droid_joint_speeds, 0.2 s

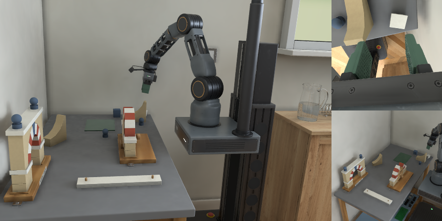R joints 61 21 108 12 47 -65, 301 -378 165, 18 0 -98, -7 -100 -1, 54. Torso joints 466. Base. Camera 504 1375 510, -18 -95 -25, -98 17 5

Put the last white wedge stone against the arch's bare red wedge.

[-0.04, 0.53, -0.22, -0.62, -0.13, 1.29, 0.43, 0.000, 0.000, 0.000, 0.00]
